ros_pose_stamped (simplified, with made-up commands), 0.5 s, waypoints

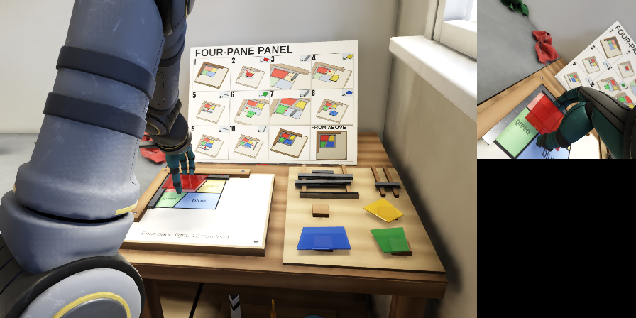R 511 52 908, 0 0 -100, 100 0 0, 54, tips 13 5 105, 20 72 105, 5 71 105. Base. Camera -120 -180 1269, 88 16 -44, 14 -99 -7
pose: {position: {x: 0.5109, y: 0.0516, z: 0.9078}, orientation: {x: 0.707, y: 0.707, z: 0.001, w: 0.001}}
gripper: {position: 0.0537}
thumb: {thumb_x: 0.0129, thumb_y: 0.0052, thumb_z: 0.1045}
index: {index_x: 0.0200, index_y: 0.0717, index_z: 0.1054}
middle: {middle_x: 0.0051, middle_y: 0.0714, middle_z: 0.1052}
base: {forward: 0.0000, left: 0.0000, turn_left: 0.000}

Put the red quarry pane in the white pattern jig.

pose: {position: {x: 0.5148, y: 0.0532, z: 0.8924}, orientation: {x: 0.707, y: 0.707, z: -0.002, w: -0.003}}
gripper: {position: 0.0390}
thumb: {thumb_x: 0.0131, thumb_y: 0.0105, thumb_z: 0.1046}
index: {index_x: 0.0199, index_y: 0.0695, index_z: 0.1054}
middle: {middle_x: 0.0051, middle_y: 0.0689, middle_z: 0.1044}
